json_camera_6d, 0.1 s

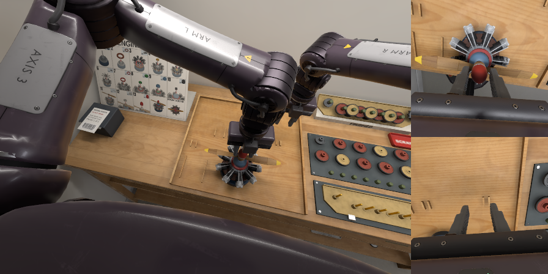R 291 -57 658, 0 53 85, 98 19 -11, 37. L 115 46 540, 1 53 85, 99 11 -7, 36. Base. Head 13 58. Camera 650, 0 -53 -85
{"right": {"position": [0.291, -0.057, 0.658], "rotation": [0.219, -0.828, 0.516, 0.976, 0.187, -0.114], "gripper": 0.037}, "left": {"position": [0.115, 0.046, 0.540], "rotation": [0.127, -0.840, 0.527, 0.992, 0.105, -0.072], "gripper": 0.036}, "base": [0.000, 0.000, 0.000], "head": [0.228, 1.008]}

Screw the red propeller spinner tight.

{"right": {"position": [0.291, -0.057, 0.659], "rotation": [0.218, -0.828, 0.516, 0.976, 0.186, -0.114], "gripper": 0.037}, "left": {"position": [0.115, 0.046, 0.540], "rotation": [-0.330, -0.799, 0.503, 0.944, -0.281, 0.172], "gripper": 0.036}, "base": [0.000, 0.000, 0.000], "head": [0.227, 1.008]}
